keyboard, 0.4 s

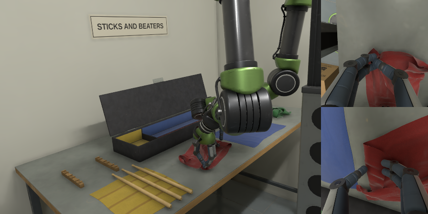R 243 470 1161, 23 95 21, -66 31 -68, 32, tips 0 -25 145, 12 24 147, -12 24 147. L 141 470 934, 0 100 0, -77 0 64, 0, tips 0 4 144, 12 -3 147, -12 1 145. Base. Camera 1295, -2 24 97, 100 8 0

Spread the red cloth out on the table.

R> x1 middle 0 -1 0 L> a1 r2 w1 z24 thumb 0 49 18 index 0 -40 12 middle 0 -44 13
